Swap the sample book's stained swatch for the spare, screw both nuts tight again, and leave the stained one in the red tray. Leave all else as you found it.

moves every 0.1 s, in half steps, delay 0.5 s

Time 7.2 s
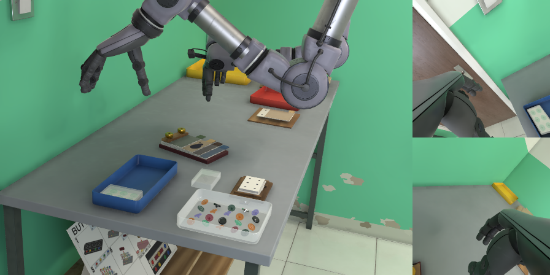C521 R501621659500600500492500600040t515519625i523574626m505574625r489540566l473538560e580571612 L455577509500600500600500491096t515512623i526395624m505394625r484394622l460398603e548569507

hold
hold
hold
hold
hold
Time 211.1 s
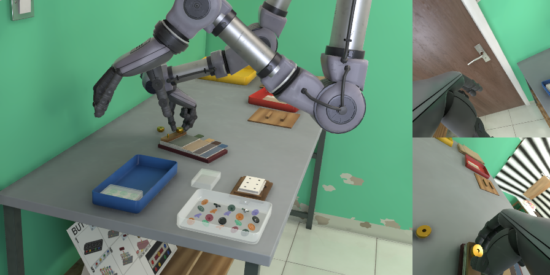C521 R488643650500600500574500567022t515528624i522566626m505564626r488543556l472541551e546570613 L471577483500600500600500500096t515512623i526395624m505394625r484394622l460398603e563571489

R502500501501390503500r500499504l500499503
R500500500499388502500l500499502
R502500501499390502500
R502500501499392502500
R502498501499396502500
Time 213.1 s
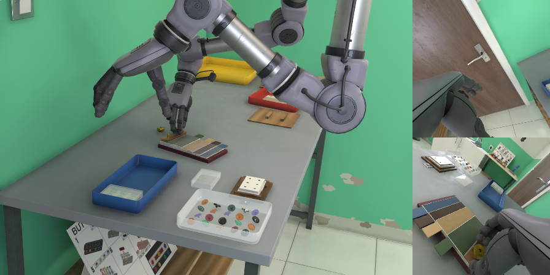C521 R488644650499600501490501401035t515522624i523572626m505572626r489540566l473538559e554562650 L471577483500600500600500500096t515512623i526395624m505394625r484394622l460398603e563571490

R499498497501410498500
R499498497501450498500
hold
R500500500
hold
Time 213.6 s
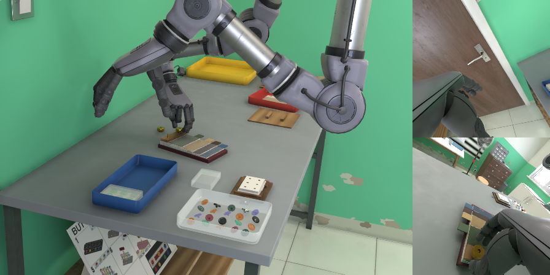C521 R488644650499600500578501438035t515522624i523572626m505572626r489540566l473538559e532562633 L471577483500600500600500500096t515512623i526395624m505394625r484394622l460398603e563571490

hold
hold
R500502500
hold
hold
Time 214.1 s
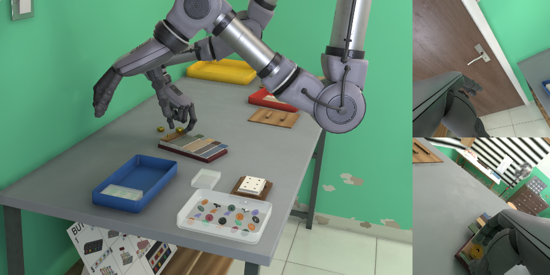C521 R488644650500600500594500466035t515522624i523572626m505572626r489540566l473538559e530563629 L471577483500600500600500500096t515512623i526395624m505394625r484394622l460398603e563571489

hold
R497502501t500503500i500495500m500496500
R496504503t500505500i499494500m500494500
Rt500505500i499493500
Rt500504500i499493500m500494500
Rt500504500i499493500m500494500
Rt500504500i500499499m500494500
Rt500504500i500500499m500494500
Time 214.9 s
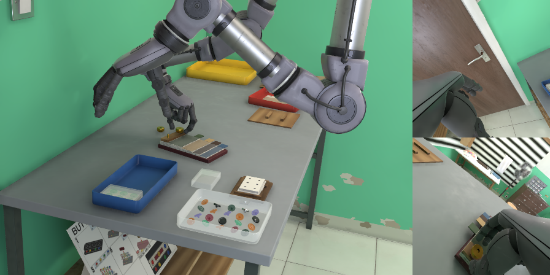C521 R488644650500600500594500465032t515523624i523570626m505570626r489540566l473538559e529562629 L471577483500600500600500500096t515512623i526395624m505394625r484394622l460398603e563571489

Rt500503499i499494498m500498499
Rt501510497i499489498m500494497r500500498l500500498
Rt501515495i499487497m500492495r500500497
Ri499489497l500500497
R497500501500508500500m500493497r500500497
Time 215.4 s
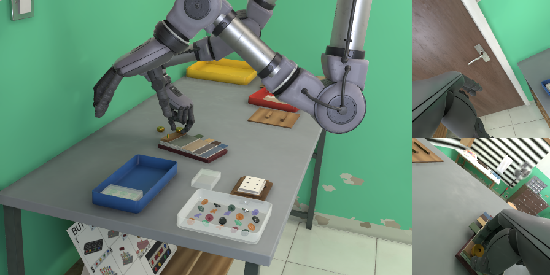C521 R488644650500600500594500465020t515528625i522564626m505562626r489540566l473538559e529562629 L471577483500600500600500500096t515512623i526395624m505394625r484394622l460398603e563571489

R497500501500544500500t502515496r500500497l500500498
R499500502500582500500l500500498
R502500501500602500500t503516495i499489497r500500497l500500498
R502500501500608500500t503519494m500492496l500500498
R502500501499606502500t503521493i499488496m500491496r500501497l500501498
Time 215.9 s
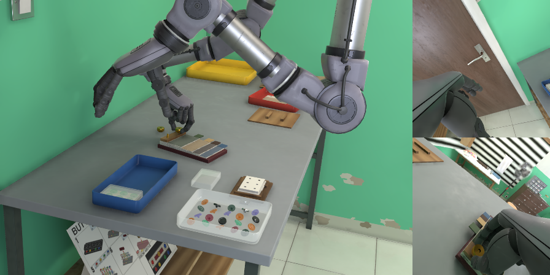C521 R488644650500600500594500465017t515529624i522562626m505561625r489540563l473538557e529562629 L471577483500600500600500500096t515512623i526395624m505394625r484394622l460398603e563571489

R502500501499606502500t504522493i499487496l500501498
R503500499496608503500r500501498
R503500499496610503500r500501499l500501498
R503500499499608502500
R503500499499610502500
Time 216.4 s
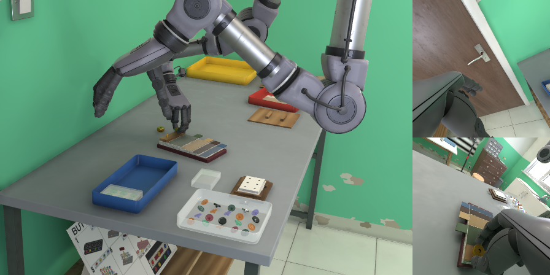C521 R487644650501600502542501409017t514529624i522562626m505561625r489540559l473538554e542562644 L471577483500600500600500500096t515512623i526395624m505394625r484394622l460398603e563571489

R503500499499608502500r500501499l500501500
R504500497501606503500
R502500496501604503500
R500500496500600504500
R499500497501596503500
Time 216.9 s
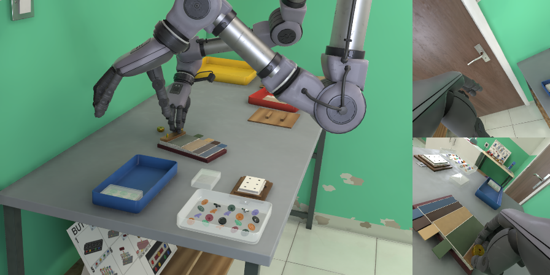C521 R487644650501600501449502414017t515529624i522561626m505560625r488542557l472539551e569561652 L471577483500600500600500500096t515512623i526395624m505394625r484394622l460398603e563571489

R499500497501594503500
R499500497504594502500
R500500496504598502500
R498500495502602501500
R497500496502608501500
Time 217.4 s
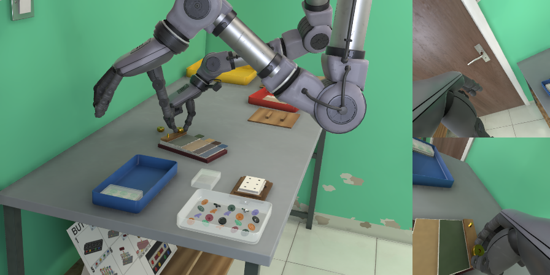C521 R488645650501600499400501491017t515529624i522561626m505560625r488543556l472540551e585566637 L471577484500600500600500500096t515512623i526395624m505394625r484394622l460398603e563571489

R496500498503608499500
R496500498503608499500
R498500499501610498500
R498500499501608498500
R498498499501590498500
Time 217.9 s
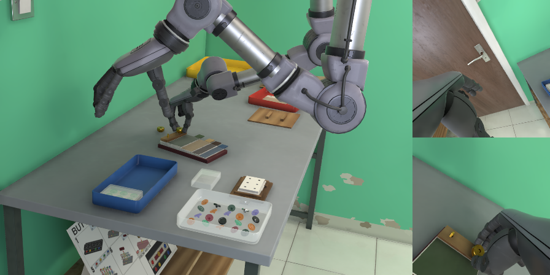C521 R488645650500600499430501572017t514529624i522561626m505561625r488543556l472540551e580570618 L471577483500600500600500500096t515512623i526395624m505394625r484394622l460398603e563571489

R498498499501548498500t507522492
hold
Rt506520494i499489496m500492497
Rt506521493i499487495m500491496
Rt505521493
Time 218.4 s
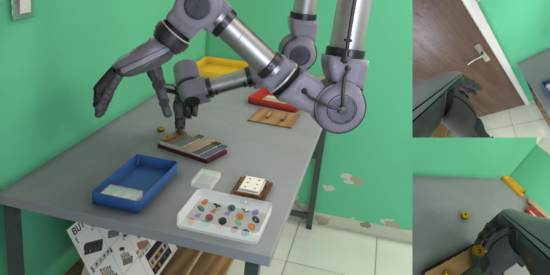C521 R487645650499600500518501598017t512529624i522561626m505561625r488543556l472540551e559572611 L471577483500600500600500500096t515512623i526395624m505394625r484394622l460398603e563571490

Rt502510497i499494498m500496498
Rt499500500i500500501m500501500
Rt500499500i500501500
Rm500501500
Rt501500500i500501500
Rt501499500i500501500m500501500
Rt501495500i501505500m500506500r500500501l500500501
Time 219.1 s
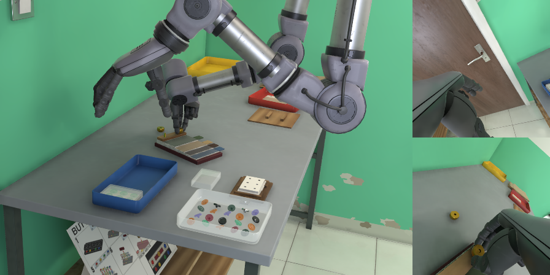C521 R487644650500600500530500595019t514528624i522563627m505562625r488543556l472540551e556572611 L471577483500600500600500500096t515512623i526395624m505394625r484394622l460398603e563571489

Rt501491500i501510499m500510500r500499505l500499504
Rt500492500m500510500
Rt500496500m500506500r500499505l500499505
Rt499500500m500502500r500499505l500499504
Rt500501500r500499505l500499504
R500490500r500499504
R500472500500498500500i500499500
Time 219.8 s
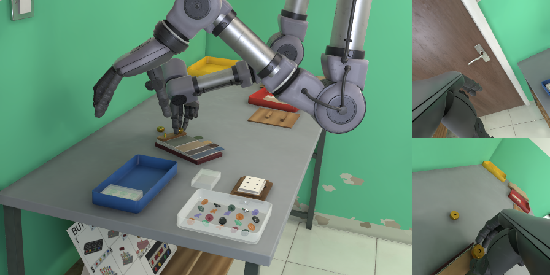C521 R487644650500600500530500595037t515520624i523572626m505572626r488542559l473539554e556572611 L471577483500600500600500500096t515512623i526395624m505394625r484394622l460398603e563571489

R496466504500486500500
R491476513500466500500
R485486521500448500500
R482494527500438500500
R481498529500434500500
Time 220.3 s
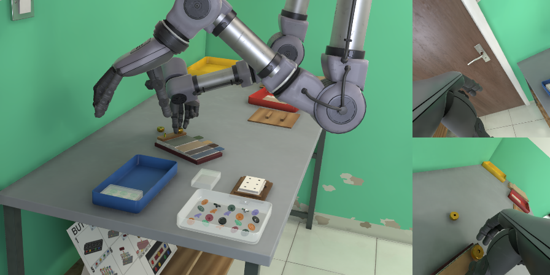C521 R487642650500600500530500595039t515520624i523574626m505574626r489540566l473538559e557572611 L471577483500600500600500500096t515512623i526395624m505394625r484394622l460398603e563571489

R481500529500430500500
R481500529502430501500
R479500528501430503500
R479500528499430502500
R480500530499430502500
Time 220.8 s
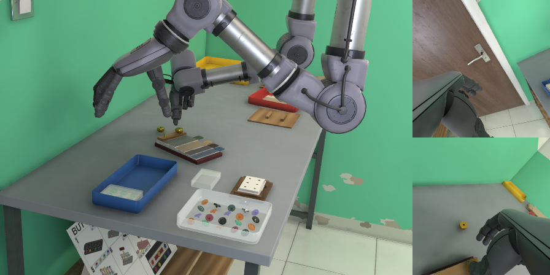C521 R483638655501600500485500599038t515520624i523573626m505574626r489540566l473538559e566572616 L471577483500600500600500500096t515512623i526395624m505394625r484394622l460398603e563571489

R479498530499432502500
R479498528498432499500
R479500528498432499500
R481500529499434502500
R484506523499446502500
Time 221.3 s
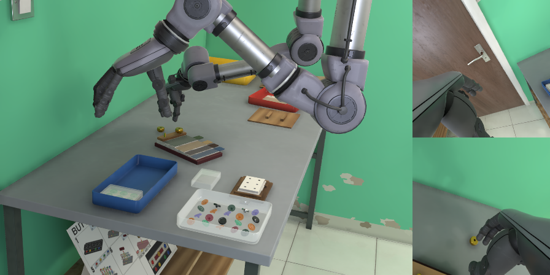C521 R478638662500600501429500570038t515520624i523573626m505574626r489540566l473538559e573570630 L471577483500600500600500500096t515512623i526395624m505394625r484394622l460398603e563571489

R487514518499460502500
R492516512497474501500
hold
R500502500500498500500
hold
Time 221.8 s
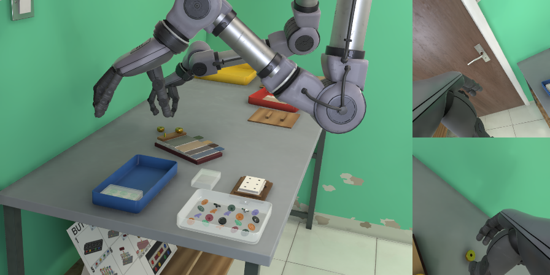C521 R473639669500600501402500520038t515520624i523573626m505574626r489540566l473538559e571565645 L471577484500600500600500500096t515512623i526395624m505394625r484394622l460398603e563571489

Rt500501500m500499500
R500512500
R500530500
R498544499
R498546499
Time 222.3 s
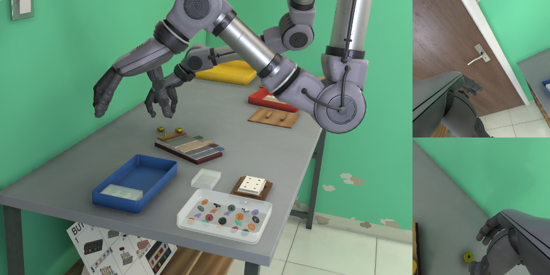C521 R472641671500600500400500508038t515520624i523573626m505574626r489540566l473538559e569564648 L471577483500600500600500500096t515512623i526395624m505394625r484394622l460398603e563571489

R500538500
R502530501
R500518500
R500506500
hold
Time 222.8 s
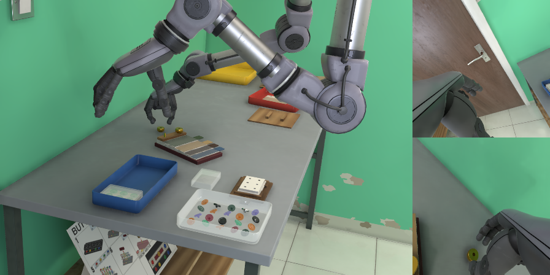C521 R472649671500600500400500508037t515521624i523573626m505573626r489540566l473538559e565565645 L471577483500600500600500500096t515512623i526395624m505394625r484394622l460398603e563571489

R502500501
Ri500499500m500499500
Rt500504500i500495500m500496500
Rt500505500i499494500m500494500
Ri499494500m500494500
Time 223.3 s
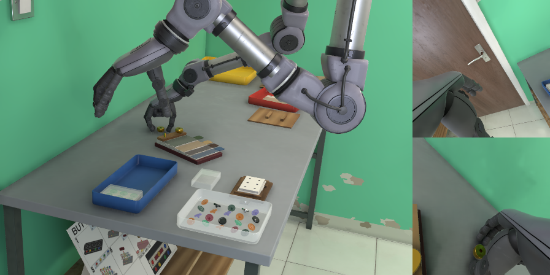C521 R472653671500600500400500508037t515521624i523573626m505573626r489540566l473538559e562566643 L471577483500600500600500500096t515512623i526395624m505394625r484394622l460398603e563571489

Rt500504500i499494500m500494500
Rt500504500i499494500m500494500
Rt500504500i499494500m500494500
Rt500504500i499494500m500494500
Rt500502499i500498499m500498499
Rt501509498i500496498m500496498r500500499l500500499
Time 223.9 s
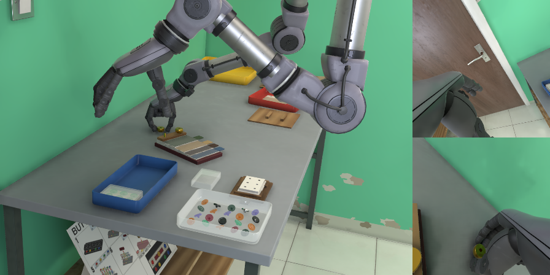C521 R472653671500600500400500508025t515526624i522566626m505566626r489540566l473538559e562566643 L471577483500600500600500500096t515512623i526395624m505394625r484394622l460398603e563571489

Rt501516495i500494497m500494496r500500497l500500497
Rt502519494i499492497m500492496
Rr500500497
R500492500t502517495i499491497r500500497l500500498
R499482502m500491496l500500498
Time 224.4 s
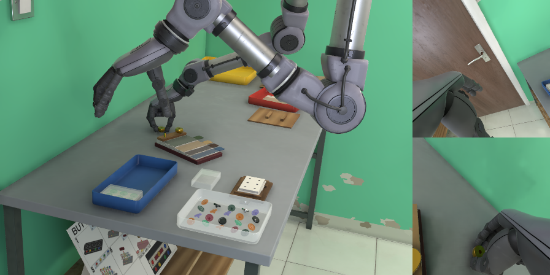C521 R472653671500600500400500508019t515527624i522561625m505562626r489540566l473538559e562566643 L471577483500600500600500500096t515512623i526395624m505394625r484394622l460398603e563571489

R499466502r500500497l500500498
R498452499501498498500t501511497i500494498m500493497r500501497l500501498
R500442491501482498500l500501498
R501440476498460499500t501512497i499493498r500501497l500501498
R501452467498444499500r500501498l500501498
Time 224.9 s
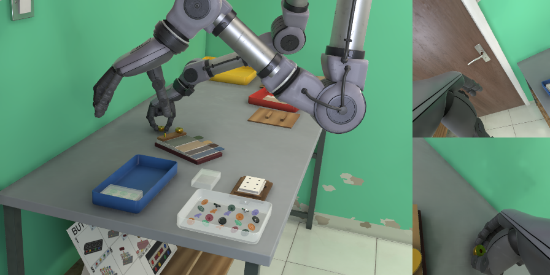C521 R472651670500600500400500508017t515529624i522561625m505562625r489540561l473538555e563566644 L471577483500600500600500500096t515512623i526395624m505394625r484394622l460398603e563571489

R500468460498436499500t501515496
R501484458498432499500t501517495i499492498m500492497r500501499
R501492458497432501500r500501499l500501499
R500496460497432501500i499491497m500491497
R501500458498430499500
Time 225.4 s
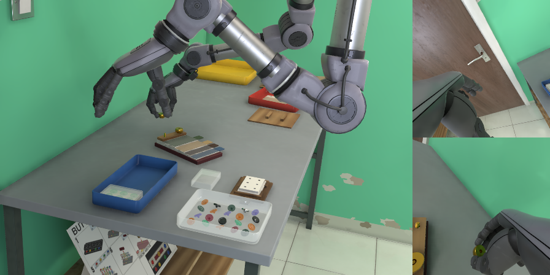C521 R472638666501600501401501484018t515529624i522561625m505562625r488542557l472539552e569562651 L471577484500600500600500500096t515512623i526395624m505394625r484394622l460398603e563571489

R499500457498430499500
R499500457498430499500
R501500458498432499500
R501500458498432499500
R501500458498432499500
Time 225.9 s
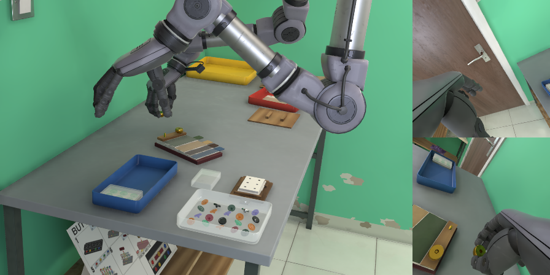C521 R473636656500600501428501431017t515529624i522560625m505562626r488543556l472540551e562560654 L471577483500600500600500500096t515512623i526395624m505394625r484394622l460398603e563571489

R498498459498436499500
R500500464499446497500
R500500473501456498500
R500500482500472500500
R499498493500488500500t502515496i500494498m500492497
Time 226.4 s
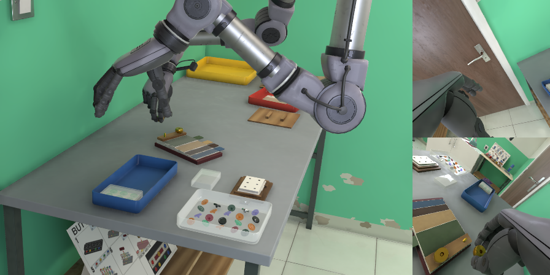C521 R473636645500600500481500402017t515529624i522560625m505562626r488543556l472540551e547562647 L471577483500600500600500500096t515512623i526395624m505394625r484394622l460398603e563571490

R501500498t502513497m500493497
Rt502512497i500495498
Rt501512497
hold
R503502499
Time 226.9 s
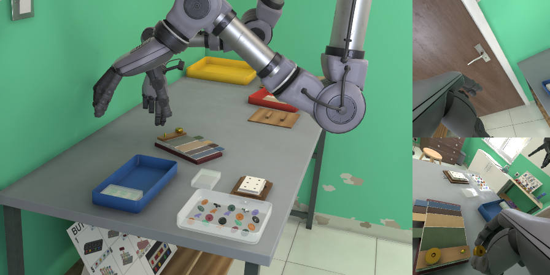C521 R473635639500600500514500401017t515529624i522560625m505562626r488543556l472540551e539563640 L471577483500600500600500500096t515512623i526395624m505394625r484394622l460398603e563571489

R516512499
R528522498
R525528499
R513524500
R504516500
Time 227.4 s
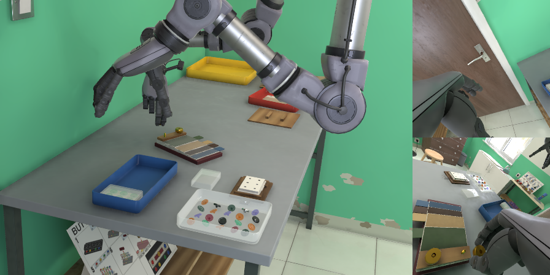C521 R473636639500600500514500401018t515529624i522561625m505562625r488543556l472540551e539563640 L471577483500600500600500500096t515512623i526395624m505394625r484394622l460398603e563571489

R500508500
R497504501
hold
hold
R501500498
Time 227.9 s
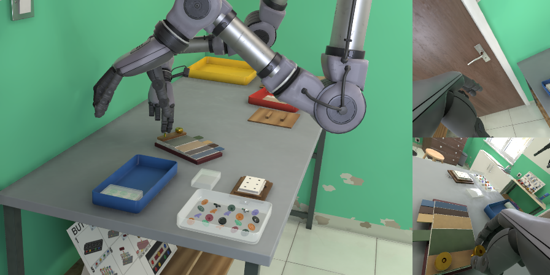C521 R478641639500600500514500401018t515529624i522561625m505562625r488543556l472540551e541564639 L471577483500600500600500500096t515512623i526395624m505394625r484394622l460398603e563571489

hold
R503500499
R503500499
R502500501
R501502503
hold
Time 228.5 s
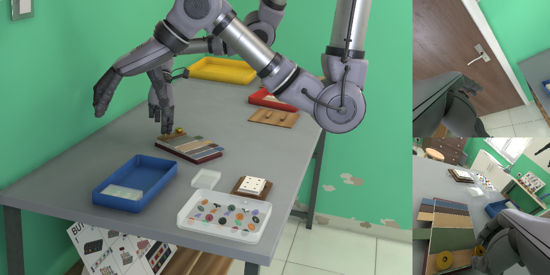C521 R478642638500600500514500401018t515529624i522561625m505562625r488543556l472540551e541564639 L471577483500600500600500500096t515512623i526395624m505394625r484394622l460398603e563571489

R499500502
R499500502
R497500501
hold
R498502499
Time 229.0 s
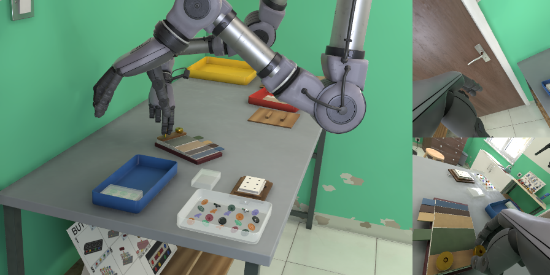C521 R478642639500600500514500401017t515529624i522561625m505561625r488543556l472540551e541564639 L471577483500600500600500500096t515512623i526395624m505394625r484394622l460398603e563571489

R499502497
R501502498
R503500499
hold
R499502502
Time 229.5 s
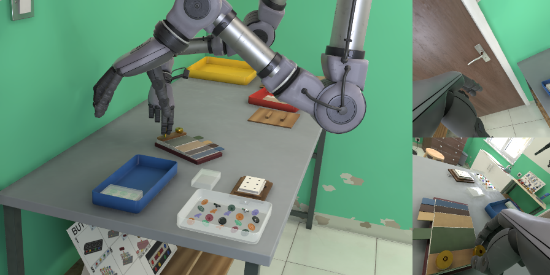C521 R478642639500600500514500401018t515529624i522561625m505562625r488543556l472540551e541564639 L471577483500600500600500500096t515512623i526395624m505394625r484394622l460398603e563571489

R499504502
R500506500
R500506500
R500506500
hold
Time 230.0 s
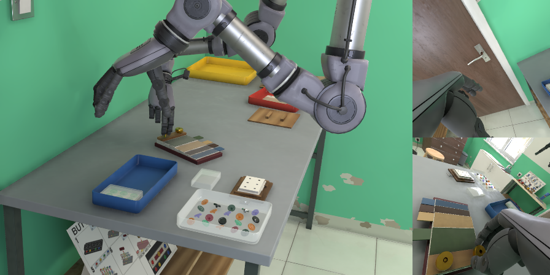C521 R478643639500600500514500401018t515529624i522561625m505561625r488543556l472540551e541564639 L471577483500600500600500500096t515512623i526395624m505394625r484394622l460398603e563571489

hold
R500500500500506500500t500514496i500495499
R500500500500542500500t500513496
R500500500500582500500t500513497
R503502499500602500500
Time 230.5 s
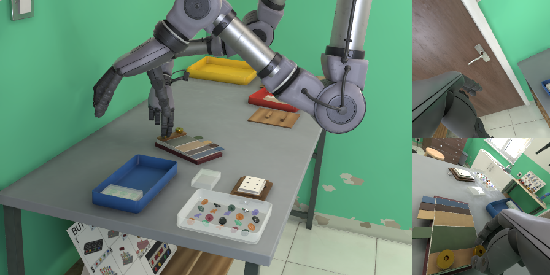C521 R478644639500600500514500401018t515529624i522561625m505561625r488543556l472540551e540564638 L471577483500600500600500500096t515512623i526395624m505394625r484394622l460398603e563571489

R501500498500606500500t502515496i500494498m500491496
R501500498499608502500t503517495i500493498m500490496
R501502498501606503500
R498502499501606503500t504517495
R498500499501606503500
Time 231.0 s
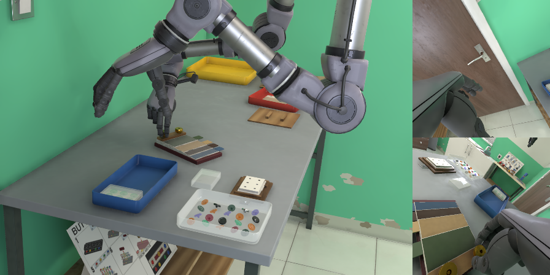C521 R478644638501600501467501406018t513529624i522561625m505562626r488543556l472540551e554565642 L471577483500600500600500500096t515512623i526395624m505394625r484394622l460398603e563571489

R500500500502602501500
R501500498502598501500
R499502497502596501500
R499502497502598501500
R498502499502600501500
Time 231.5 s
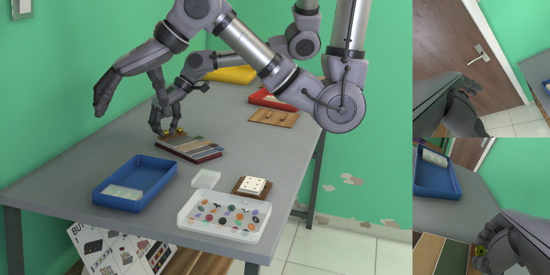C521 R477644639501600500403501474017t514529624i522561625m505562625r488543556l472540551e574569632 L471577483500600500600500500096t515512623i526395624m505394625r484394622l460398603e563571489

R500502500503602499500
R500500500503604499500
R501500498503606499500
R503502499503606499500
R503502499501606498500
